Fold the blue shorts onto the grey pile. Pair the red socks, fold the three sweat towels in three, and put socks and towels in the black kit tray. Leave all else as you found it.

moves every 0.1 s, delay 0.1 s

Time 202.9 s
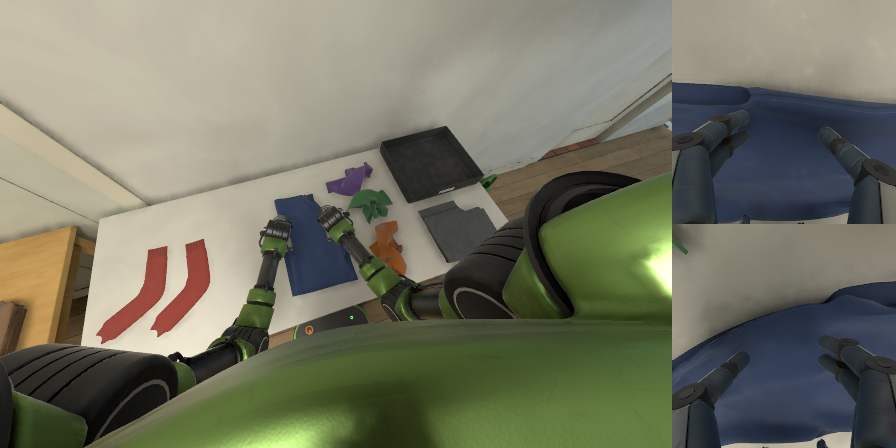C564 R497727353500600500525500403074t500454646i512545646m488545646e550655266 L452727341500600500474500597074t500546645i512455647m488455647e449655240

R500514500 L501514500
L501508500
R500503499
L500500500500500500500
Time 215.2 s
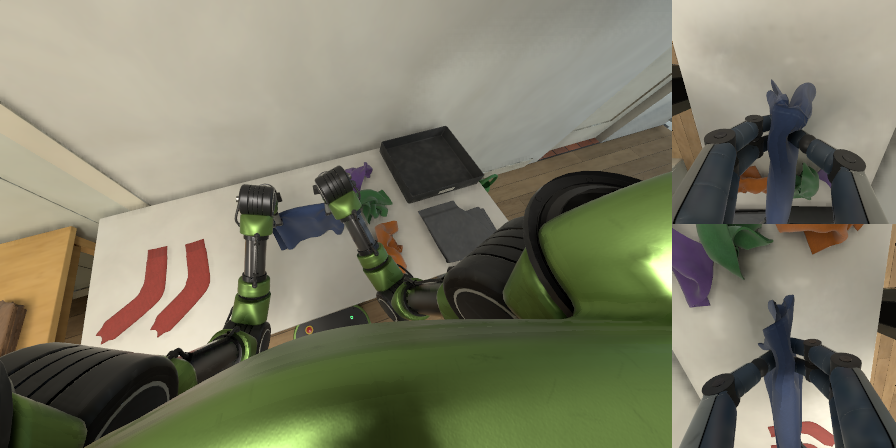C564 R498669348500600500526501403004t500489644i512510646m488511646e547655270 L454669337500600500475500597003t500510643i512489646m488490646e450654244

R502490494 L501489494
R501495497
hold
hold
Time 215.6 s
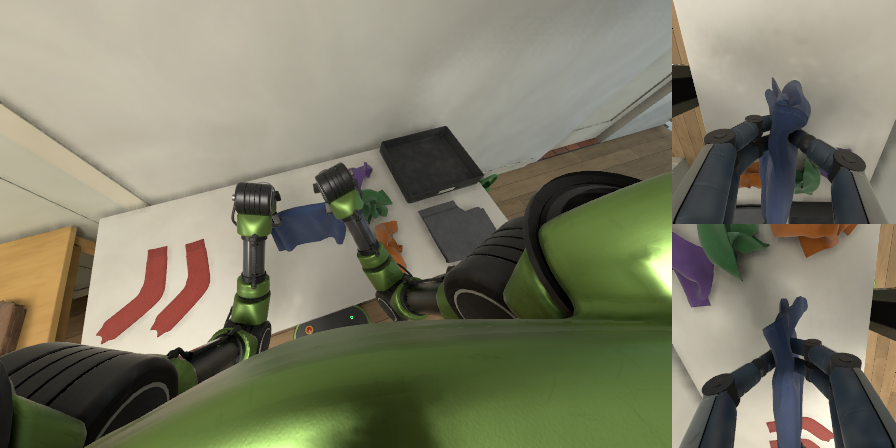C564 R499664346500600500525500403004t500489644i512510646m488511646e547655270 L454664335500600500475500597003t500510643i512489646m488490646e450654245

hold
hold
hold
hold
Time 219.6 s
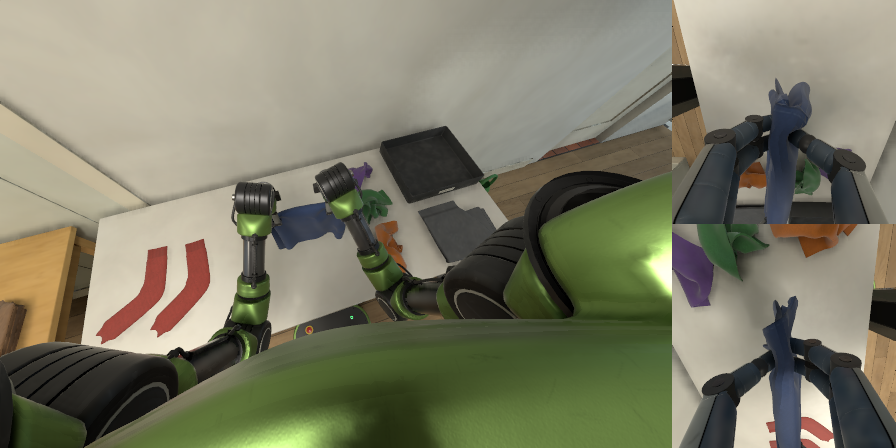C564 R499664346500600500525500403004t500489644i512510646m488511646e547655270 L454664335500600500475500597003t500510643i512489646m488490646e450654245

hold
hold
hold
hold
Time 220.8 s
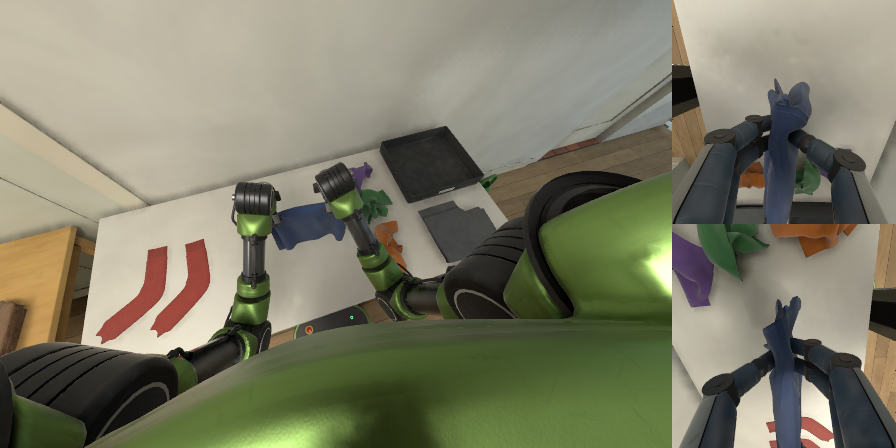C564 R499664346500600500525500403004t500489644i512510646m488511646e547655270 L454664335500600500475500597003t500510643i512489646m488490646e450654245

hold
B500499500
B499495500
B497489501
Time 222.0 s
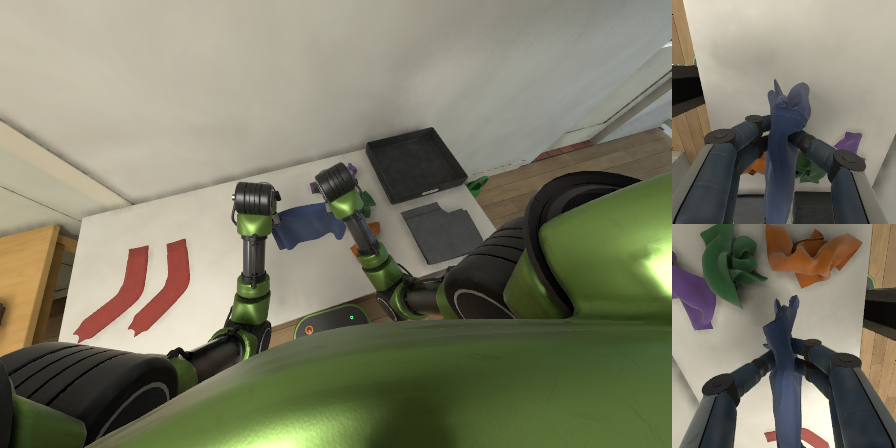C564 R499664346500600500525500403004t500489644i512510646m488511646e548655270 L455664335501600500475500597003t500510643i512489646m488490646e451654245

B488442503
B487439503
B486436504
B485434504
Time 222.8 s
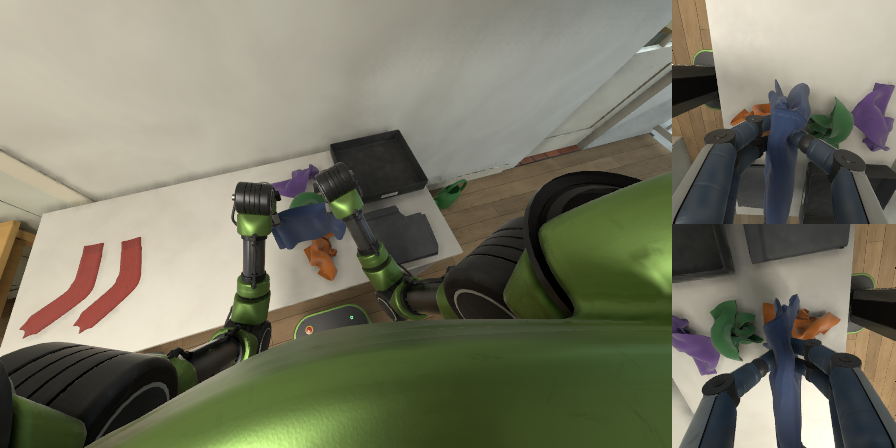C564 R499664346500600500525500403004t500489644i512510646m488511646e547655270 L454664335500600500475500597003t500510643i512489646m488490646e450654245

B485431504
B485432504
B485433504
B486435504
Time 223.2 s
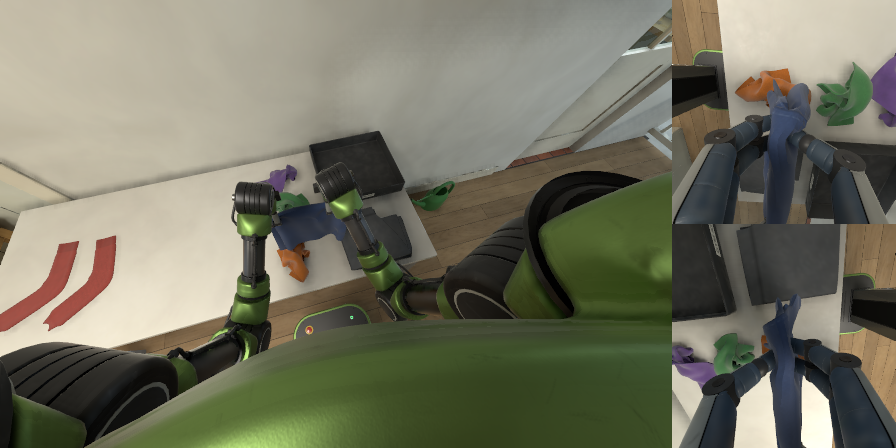C564 R499664346500600500525500403004t500489644i512510646m488511646e547655270 L454664335500600500475500597003t500510643i512489646m488490646e450654245

B487438504
B487441504
B488445504
B489449503
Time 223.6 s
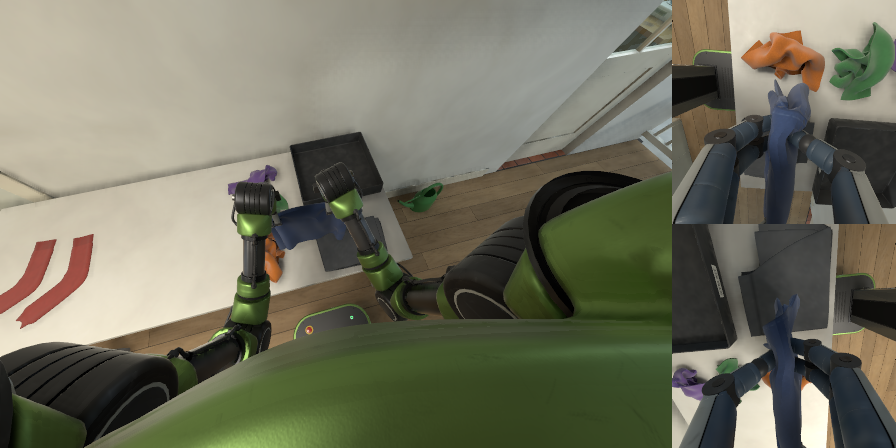C564 R499664346500600500525500403004t500489644i512510646m488511646e546655270 L454664335500600500475500597003t500510643i512489646m488490646e449654245

B490453503
B491458503
B492464502
B493469501
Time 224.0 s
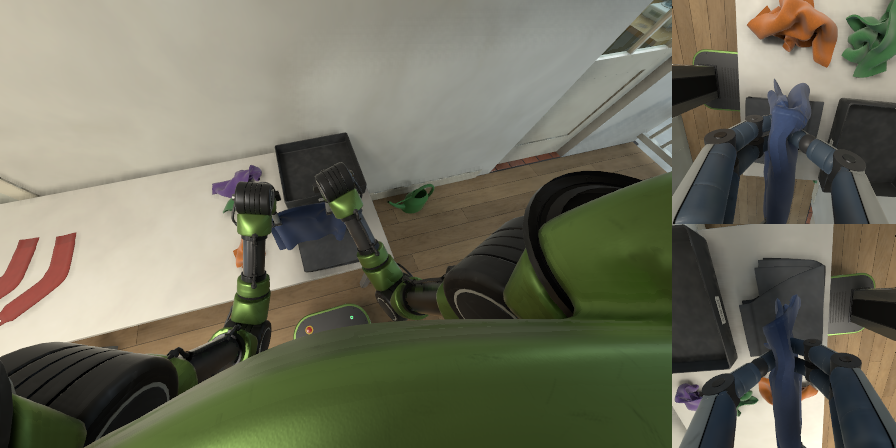C564 R498664346500600500525500403004t500489644i512510646m488511646e546655270 L454664335500600500475500597003t500510643i512489646m488490646e449654245

B494475502
B496481502
B497487501
B498493500
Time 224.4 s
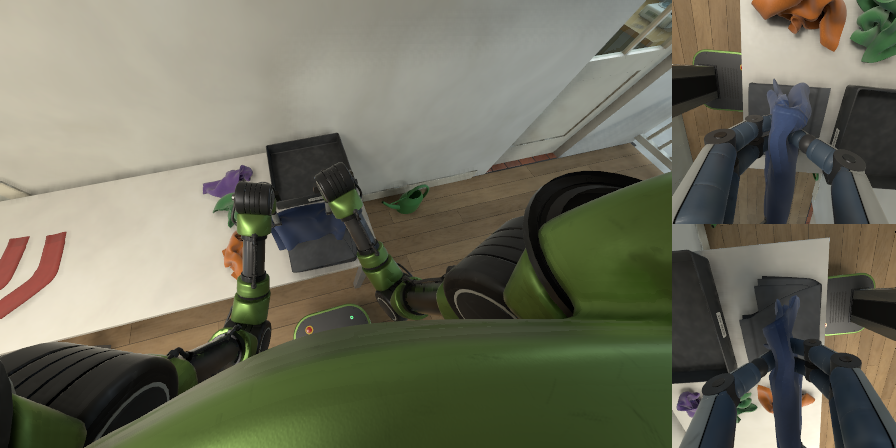C564 R498664346499600500525500403004t500489644i512510646m488511646e546655270 L454664335500600500475500597003t500510643i512489646m488490646e449654245

hold
hold
hold
hold
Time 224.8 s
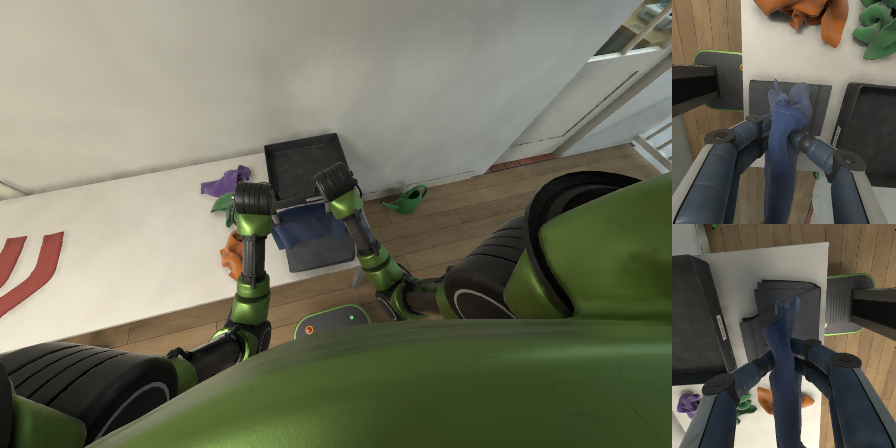C564 R499664346500600500525500403004t500489644i512510646m488511646e547655270 L454664335500600500475500597003t500510643i512489646m488490646e450654245

hold
hold
hold
hold
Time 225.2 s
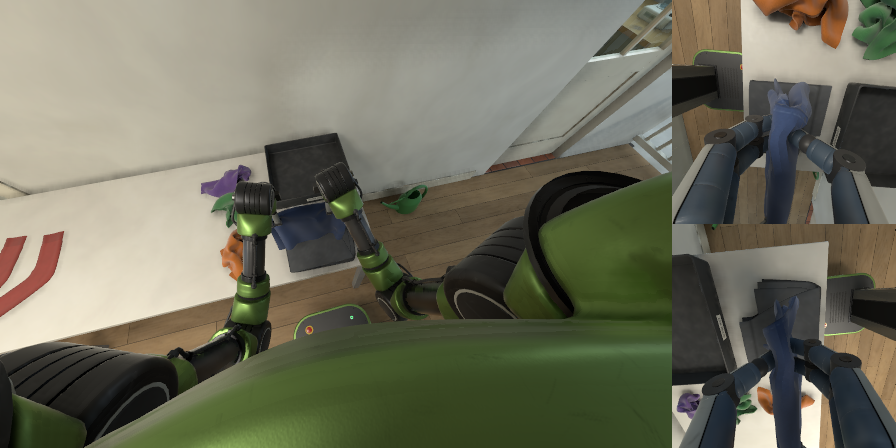C564 R499664346500600500525500403004t500489644i512510646m488511646e547655270 L454664335500600500475500597003t500510643i512489646m488490646e450654245

hold
hold
hold
hold
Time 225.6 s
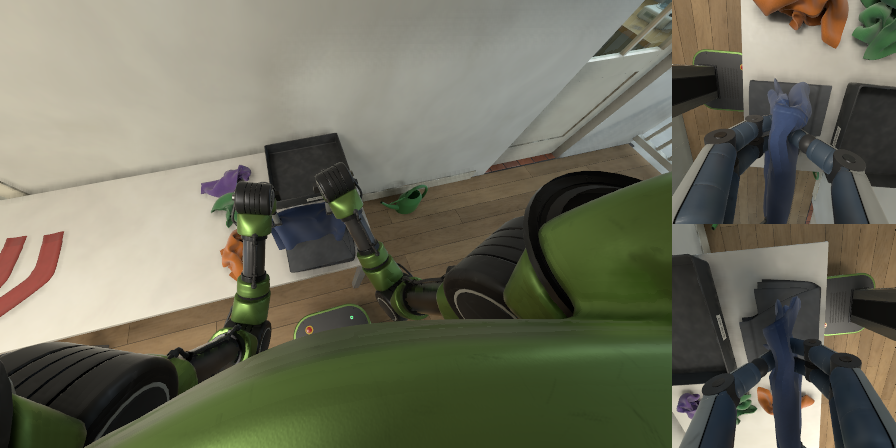C564 R499664346500600500525500403004t500489644i512510646m488511646e547655270 L454664335500600500475500597003t500510643i512489646m488490646e450654245

hold
hold
hold
hold
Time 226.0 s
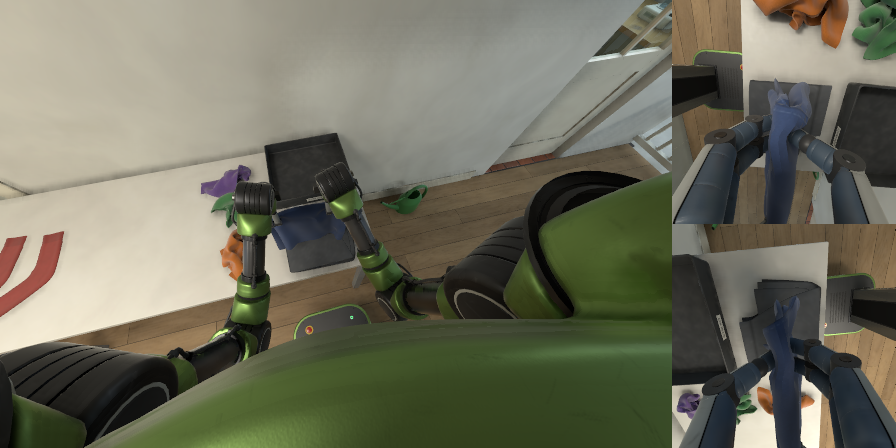C564 R499664346500600500525500403004t500489644i512510646m488511646e547655270 L454664335500600500475500597003t500510643i512489646m488490646e450654245

hold
hold
hold
hold
hold
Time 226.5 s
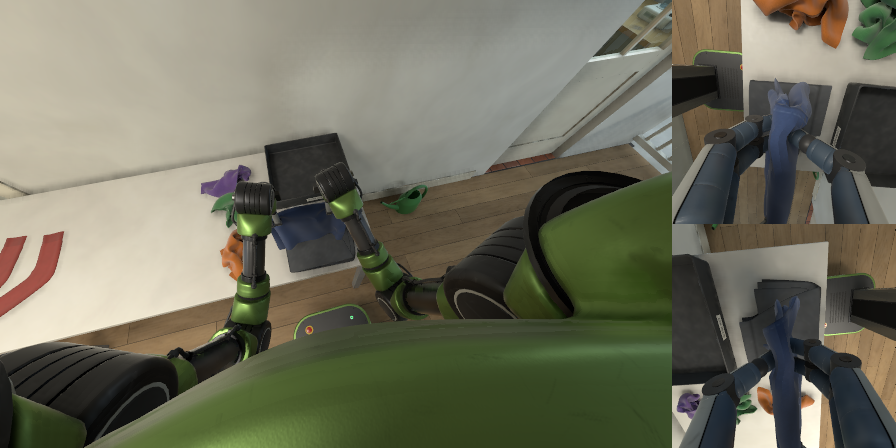C564 R499664346500600500525500403004t500489644i512510646m488511646e547655270 L454664335500600500475500597003t500510643i512489646m488490646e450654245

R501499506 L501499505
R501499513 L501499513
R502500523 L501500523
R502500530 L501500530
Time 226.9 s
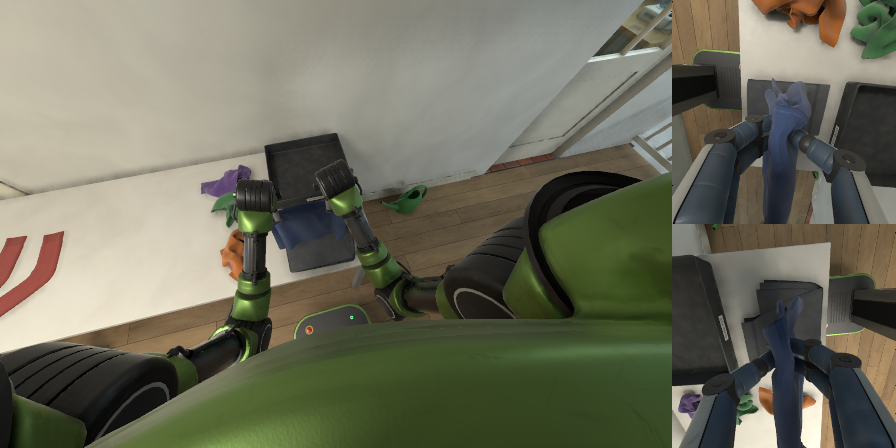C564 R499664349500600500525500403004t500489644i512510646m488511646e546654272 L454664338500600500475500597003t500510643i512489646m488490646e450654247

R502501533 L501500534
R502501534 L501500534
R501501533 L501501533
R500502533 L500502533
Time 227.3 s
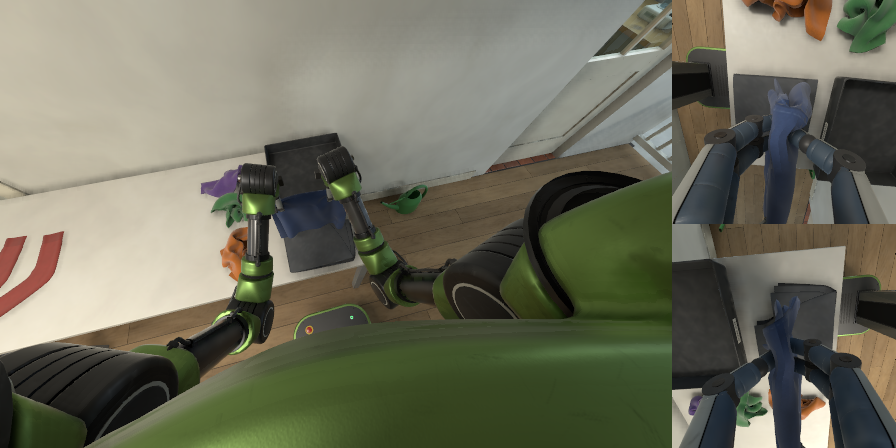C564 R499665361500600500525500403004t500489644i512510646m488511646e543653278 L455665349500600499475501597003t500510643i512489646m488490646e451652256

R499502533 L499503533
R498503534501501500500 L497504533
R496504533 L496505533
R495507533 L494506533
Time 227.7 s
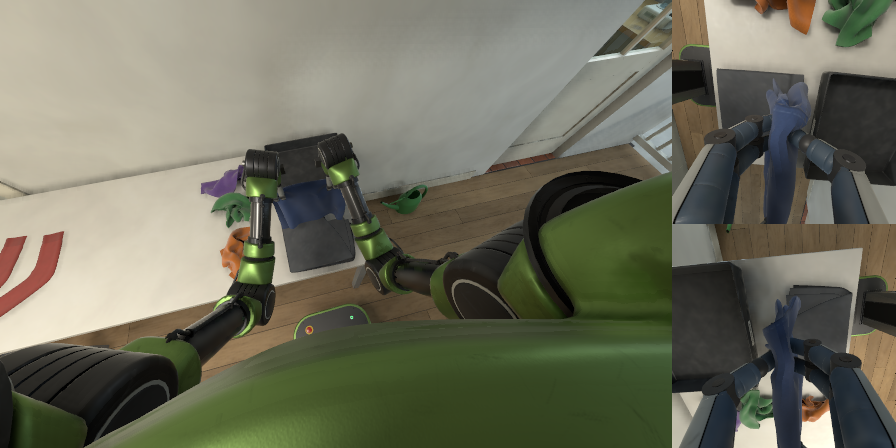C564 R499666373500600500525500403004t500489644i512510646m488511646e540650287 L454666362500600499475501597003t500510643i512489646m488490646e451648266

R494510531 L493510531
R493514528 L493514528
R494520524 L494520523
R496524517 L495524517501500501500
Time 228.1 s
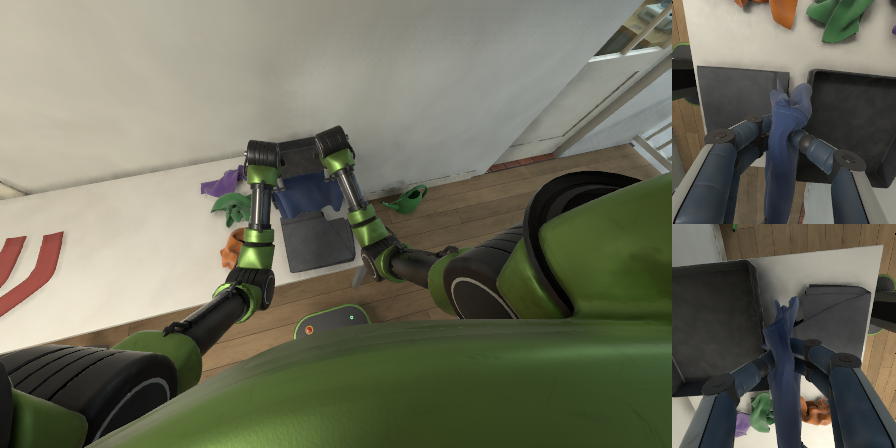C564 R496671384500600500525500403004t500489644i512510646m488511646e537647294 L452671373500600499475501597003t500510643i512489646m488490646e451645274

R499526504502500500500 L498526504502500501500
R503526490503500501500 L502526490503500501500
R505524478504500501500 L505524478505500501500
R507522473505500502500 L507522473506500501500
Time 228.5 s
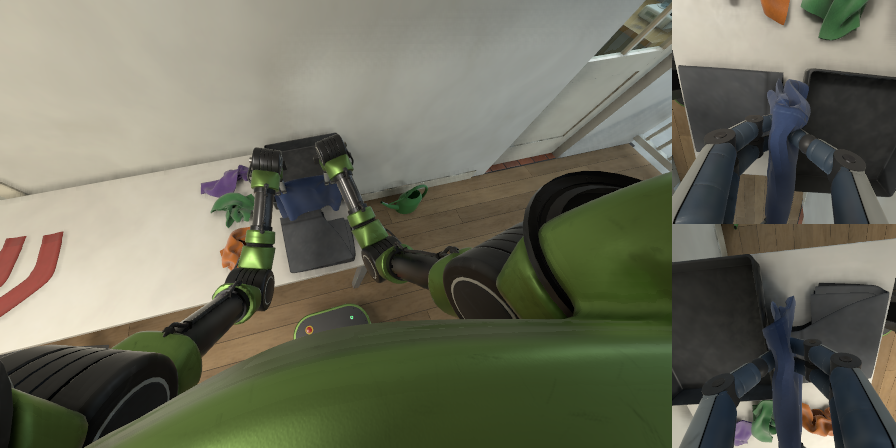C564 R496680385500600501525501403004t500489644i512510646m488511646e538647293 L452680374499600501475499597003t500510643i512489646m488490646e451645273

R507522471506500502500 L507522471506500501500
R507523472506500501500 L506523472505500501500
R506523473506500501500 L506523473505500502500
R506523474505500501500 L506523474505500502500
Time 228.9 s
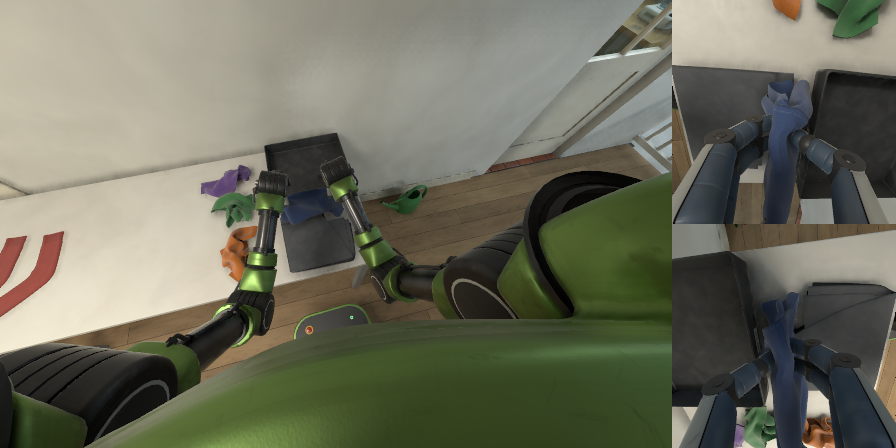C564 R498688377498600508525509403004t500489644i512510646m488511646e543652282 L454688365498600508475492596003t500510643i512489646m488490646e451651261

R507523473506500502500 L507523473506500502500
R507523472506500502500 L506523472506500501500
R507522471506500502500 L507522471506500501500
R507522472506500501500 L507522471506500501500
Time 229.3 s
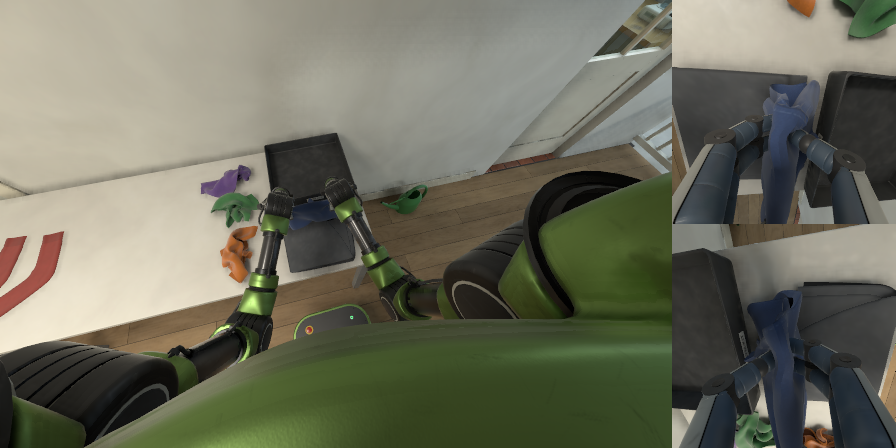C564 R501697367496599515524516404004t500489644i512510646m488511646e549655269 L456697356496599515475485596003t500510643i512489645m488490646e450654247

R507522472506500501500 L507522472507500502500
R507522472507500501500 L507522472507500502500
R507522472507500502500 L506522472507500502500
R508521471507500502500 L507521471507500502500m500516493
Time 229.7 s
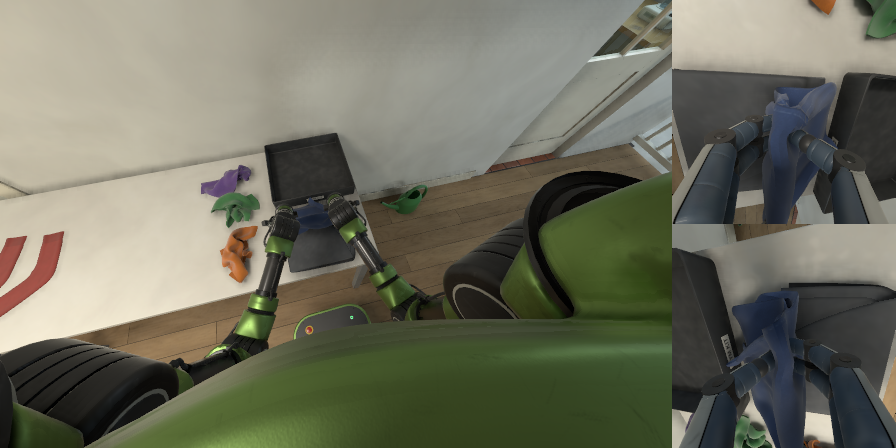C564 R503705358495597523524523406004t500489644i512510646m488510646e556655258 L458705347494597523476477594003t500510643i512489645m488490646e449655235

R508521471507500502500 L507521471507501502500
R507520471507500502500 L507520471507501501500
R507519473507499502500 L506519473507500501500
R506517475506499502500 L505517476506500501500
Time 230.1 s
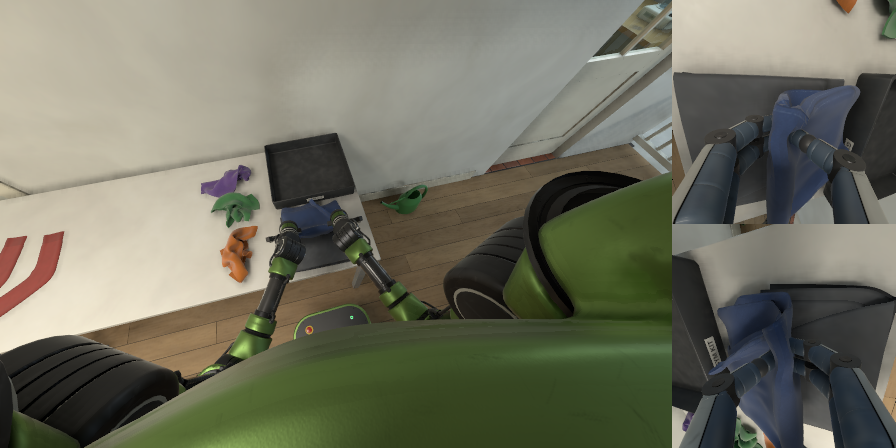C564 R505712349492595531523531408004t500489644i512510646m488510646e564654248 L461712337492595531477468592003t500510643i512489645m488490645e446655223

R505513480505500501500 L505513481505500501500
R503509486504500501500 L504509486503500501500
R502505492 L502505491502500501500
hold
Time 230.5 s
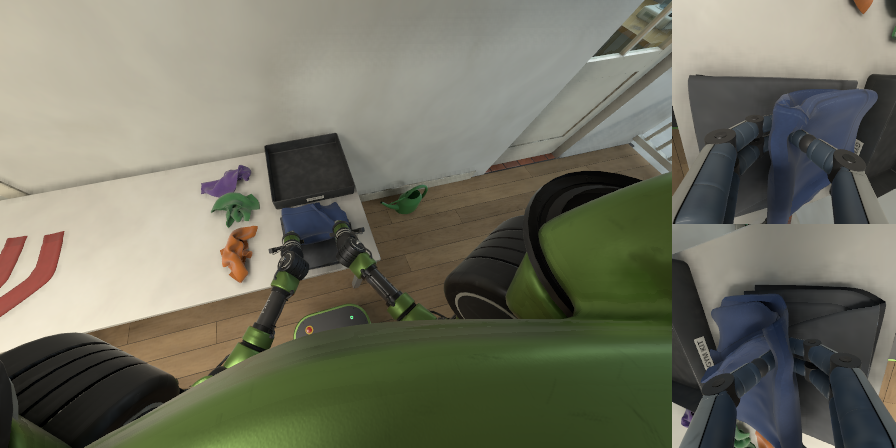C564 R507717343491593536523537410004t500489644i512510646m488510646e569653242 L462717332491593536477463590003t500510643i512489645m488491645e443654217

hold
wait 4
L499500498
hold
hold
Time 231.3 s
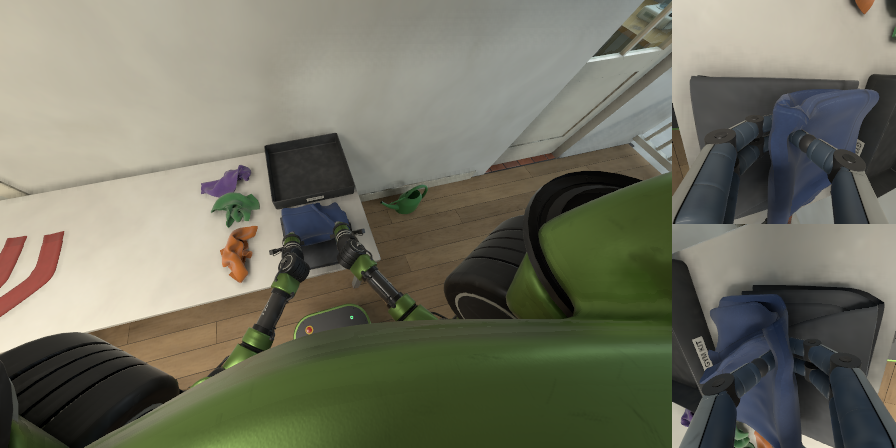C564 R507717342490593536523537410004t500489644i512510646m488510646e570652242 L462717331490593536477462590003t500510643i512489645m488491645e442654216

hold
R501499496501500500500 L500499496
R501499492 L501499492501500500500
R502500487502500500500 L502500488503499500500
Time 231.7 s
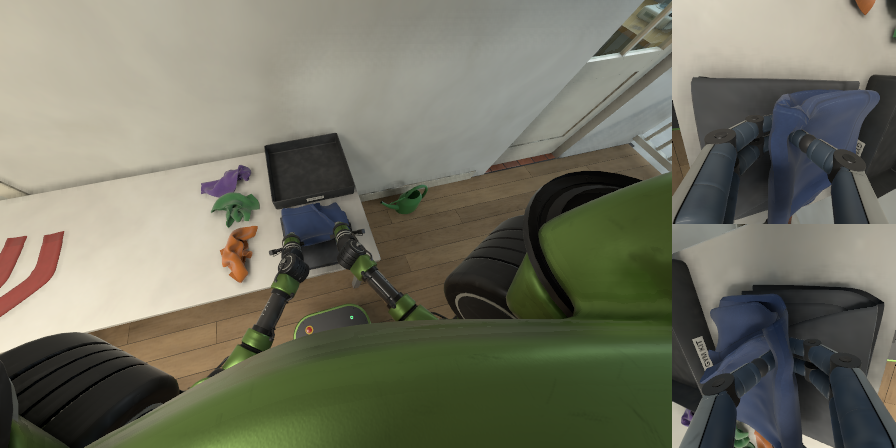C564 R507717342490593537523538410004t500489644i512510646m488510646e570652241 L462717330490593536477462590003t500510643i512489645m488491645e442654215

R503501484503500501500 L502501485
R503502483504500501500 L503501483504500500500
R503502483504500501500 L503502482504500501500
R504503483504500501500 L503503483504500501500
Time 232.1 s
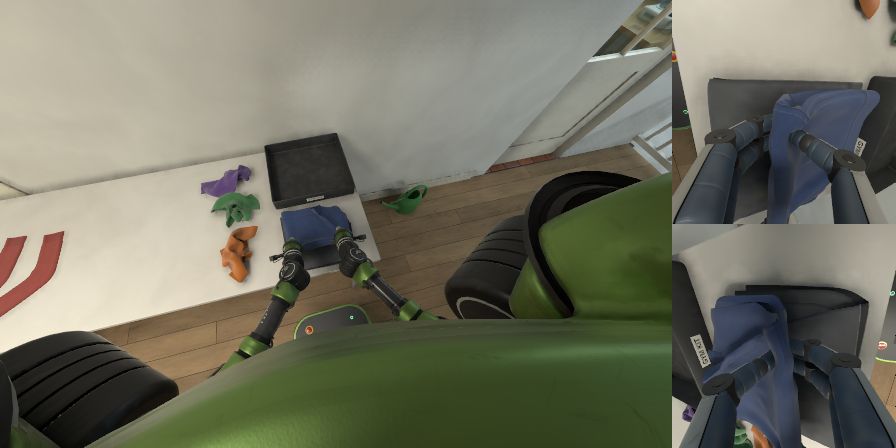C564 R508718337490591540523541412004t500489644i512510646m488510646e574651239 L463718326490591540477459588003t500510643i512489645m488491645e440653212

R504504484503500501500 L503504484503500501500
R504507485503500501500 L503506485503500501500
R503509487503500501500 L503508487503500501500
R503510489 L502510489
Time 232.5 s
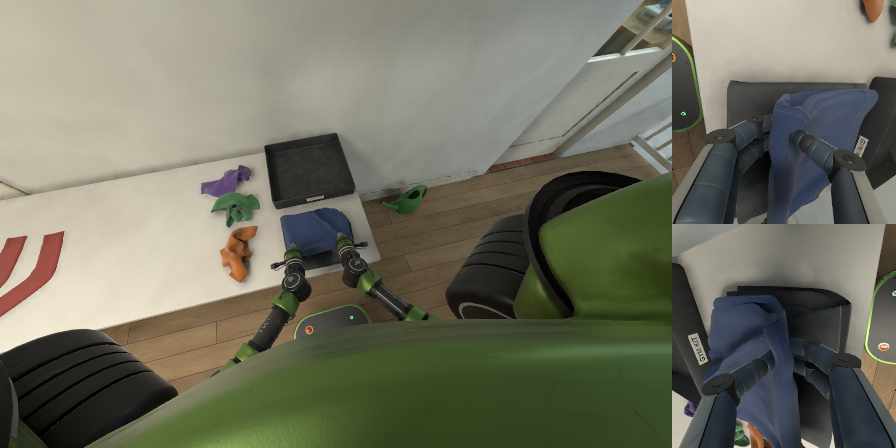C564 R509720332489589543522545413004t500489644i512510646m488510646e579649238 L464719320489589543478455587003t500510644i512489645m488491645e436652209

R502510491502500500500 L502510491502500500500
R502508493 L502509493
R501506495501500500500 L501506495
hold
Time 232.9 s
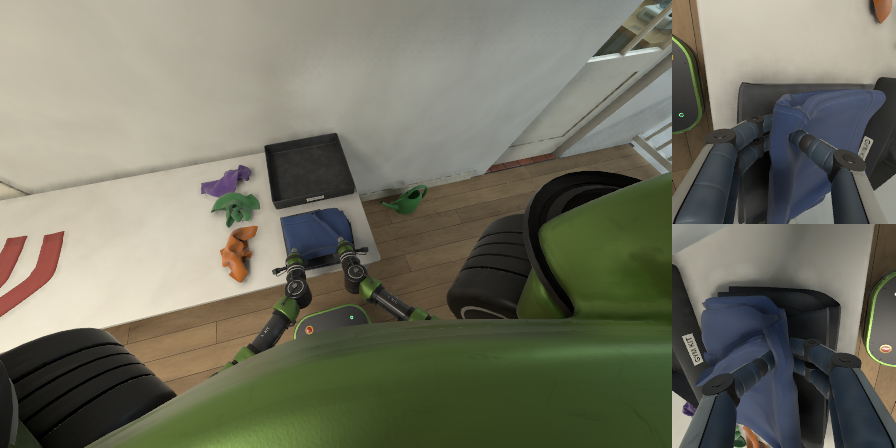C564 R510723329489588545522547414004t500489644i512510646m488510646e581649238 L465723318489588545478453586003t500510644i512489645m488491645e434652208

L500501498
hold
L500500499
hold
R500500499t500520490i500484493m500484493
Rt500509495i500494496m500494497 L500501500t500493496i500504497m500505497
R500501499t500487501i500515501m500514501 Lt500514501i500485501m500485501
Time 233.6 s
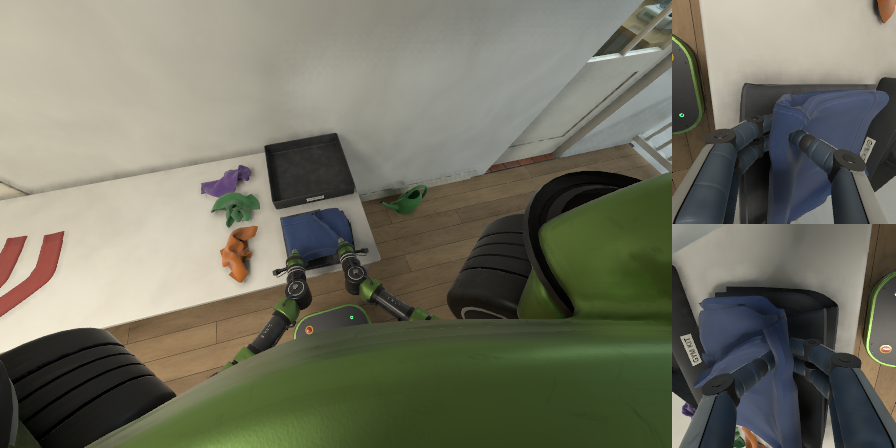C564 R510724329489588545522547414004t500489644i512510646m488510646e582649238 L465724317489588545478453586003t500510644i512489645m488491645e434652208

R501502499t500474502i500526501m500523502 L500502499t500527502i500473501m500474501
R501502498t500470502i500525501m500529501 L500501498t500531502i500471501m500474501
Ri500520500 L501501498i500481500m500480500
R500500498t500491499i500510499m500511499 L501500498t500509500
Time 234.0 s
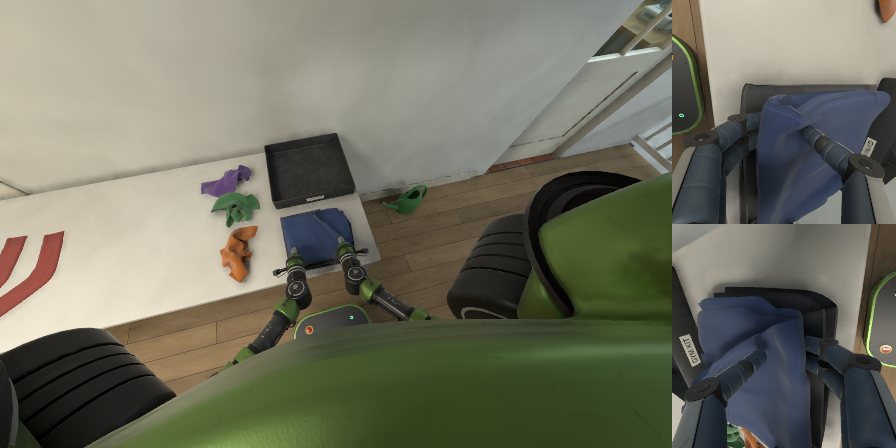C564 R510724329489588545522547414046t500467646i512531647m488530647e582649238 L465724317489588545478453586047t500533646i512468646m488470647e434652208

R500500498 Li500493501m500492500
L500501498i500493501m500494500
R501499498 L500501497m500494500
R501498497 L500500496i500493501
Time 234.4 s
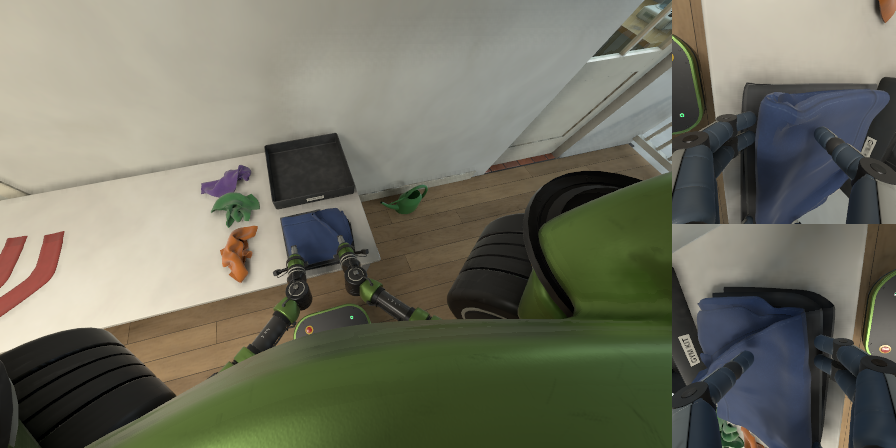C564 R510724328488588545522547414065t500458645i512540646m488540646e582649239 L465724317489588545478453586063t500542645i512462646m488461646e434652208

R501498496 L501498496i500499500m500501500
R501497496 L501497496i500502500
R502494493 L502494493
R502490490 L502491489i500502500
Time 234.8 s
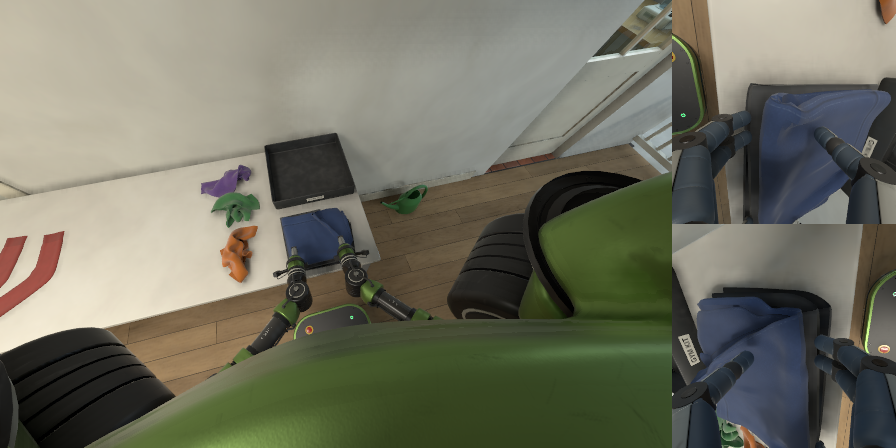C564 R510724327489588545522547414065t500458645i512541646m488541646e583648238 L466724316489588545478453586067t500542645i512457647m488458646e433651208

R503484488 L503484488
R503477489499500500500 L502477489499500500500
R501472494496500499500 L502471494496500499500
R500469499493500498500 L500469499493500498500
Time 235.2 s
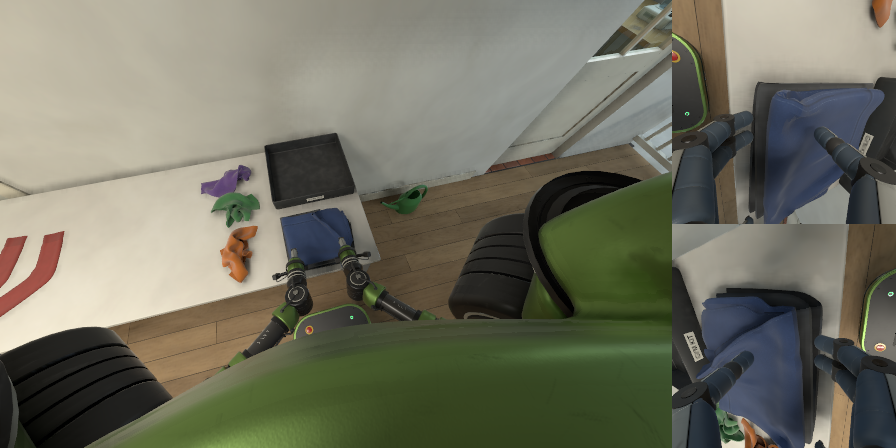C564 R511719324488588545522547414065t500458645i512541646m488541646e588646238 L466719312489589545478454586066t500542645i512459647m488459646e429650205

R499468503490500497500 L499468504490500498500
R499468506488500497500 L498468506489500497500
R497469510488500497500 L498469510488500497500
R496470514488500497500 L497471513488500497500
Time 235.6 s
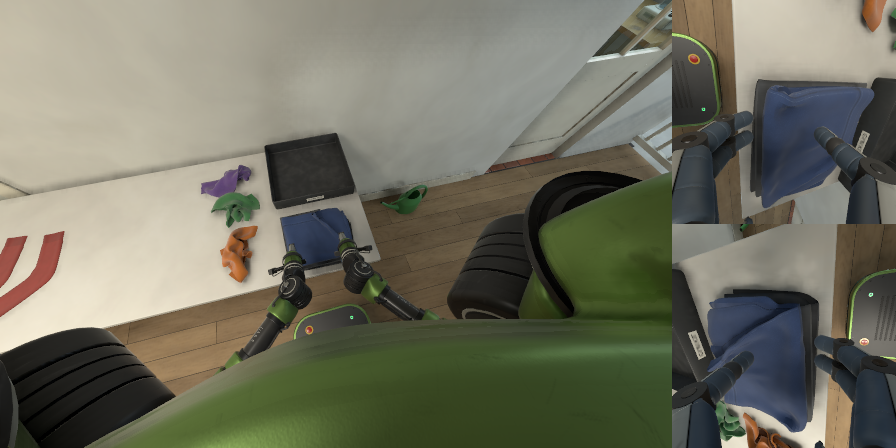C564 R511708324491593536523537410065t500458645i512541646m488541646e586646235 L466708312491593536476463590066t500542645i512459647m488459646e431650204

R495473517489500497500 L496473518489500497500
R494476521490500497500 L495476521490500498500
R494481522491499498500 L495480522491500498500
R495484521492499498500 L495484521492500498500
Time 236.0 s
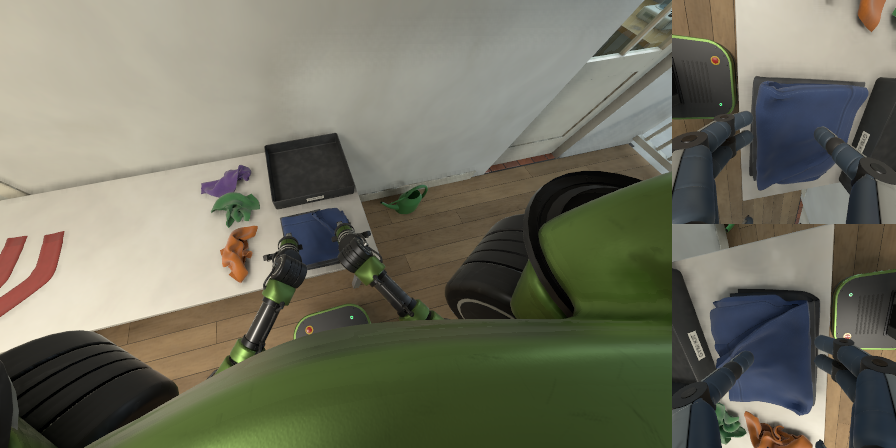C564 R510698329495597523524523406065t500458645i512541646m488541646e576650238 L465698318495597523475477594066t500542645i512459647m488459646e439652210

R496488516494499499500 L496488517494500499500
R497491512496500499500 L497492512496500499500
R498495506 L498495506
hold
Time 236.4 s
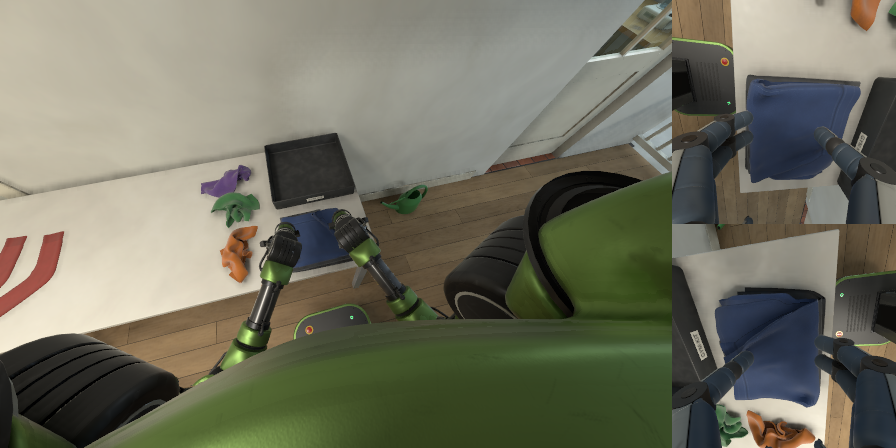C564 R508694335496599514525515404065t500458645i512541646m488541646e568653243 L464694324496599514475485596066t500542645i512459647m488459646e444654217

hold
L500499499500500500500
hold
hold
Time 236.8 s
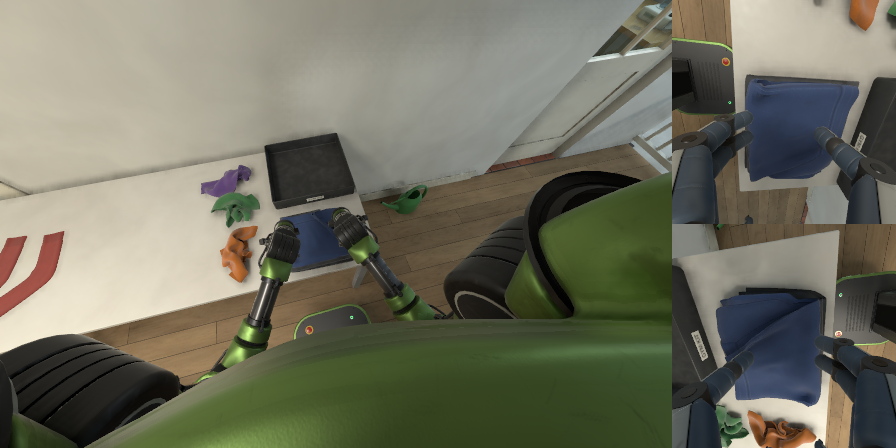C564 R508693336496599514525514404065t500458645i512541646m488541646e567653244 L463693325497599514475486596066t500542645i512459647m488459646e444655219

hold
B501502500
B502505501
B503509501
B505513502
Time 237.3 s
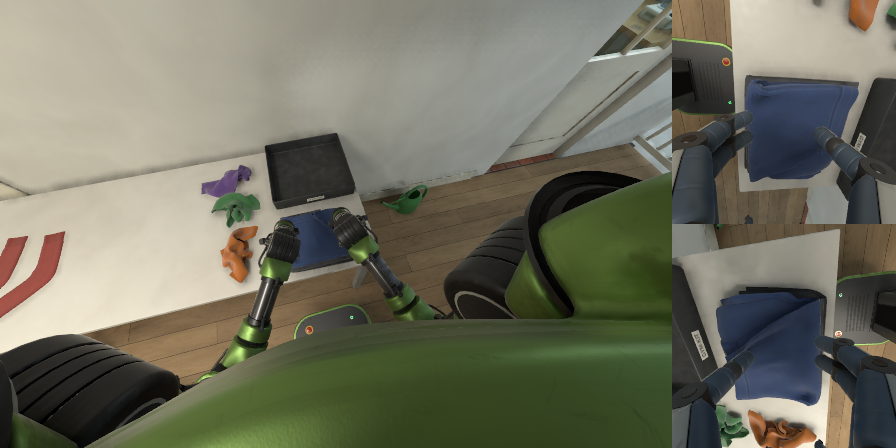C564 R508693336496599514525514404065t500458645i512541646m488541646e566653244 L463693325497599514475486596066t500542645i512459647m488459646e443655219

B507517502
B508521503
B509525503
B511528503
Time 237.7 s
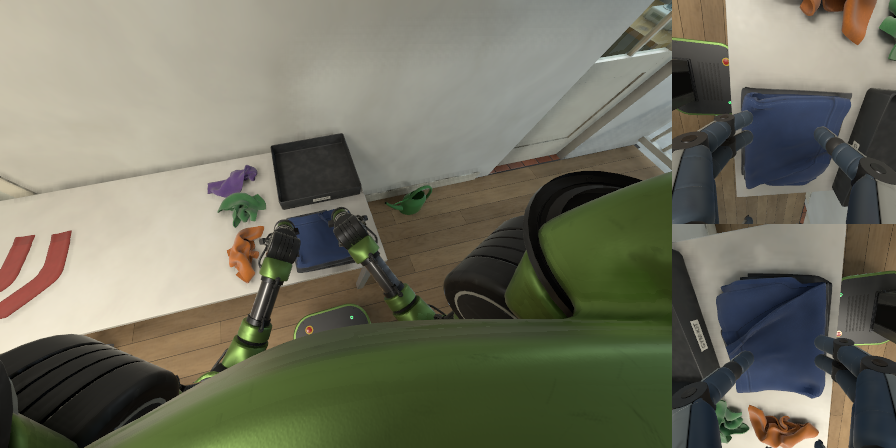C564 R508693336496599514525514404065t500458645i512541646m488541646e566653244 L463693325497599514475486596066t500542645i512459647m488459646e444655219

B512531504
B513534505
B514538505
B516541505
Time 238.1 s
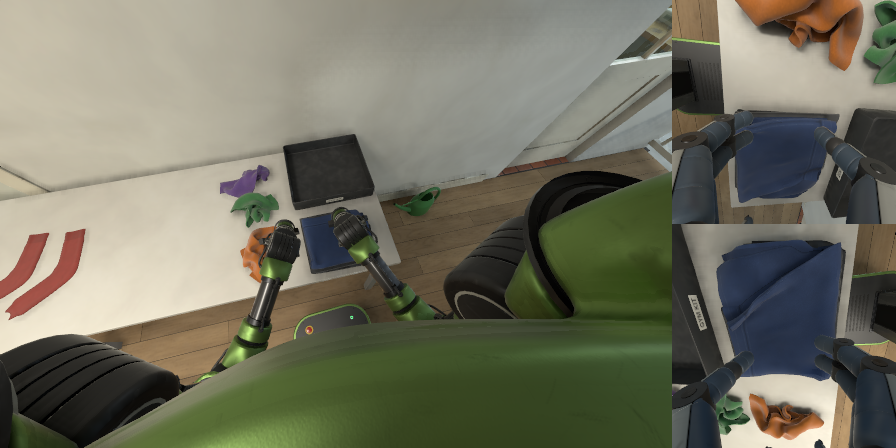C564 R508693336496599514525514404065t500458645i512541646m488541646e567653244 L463693325497599514475486596066t500542645i512459647m488459646e444655219

B517544506
B518547506
B519551506
B520553507
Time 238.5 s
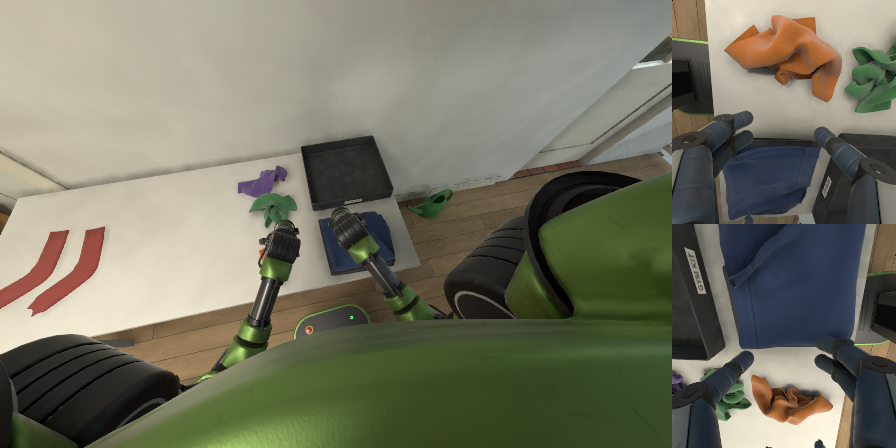C564 R508693336496599514525514404065t500458645i512541646m488541646e567653244 L463693325497599514475486596066t500542645i512459647m488459646e444655219

B521555508
B522557508
B522560507
B523562508
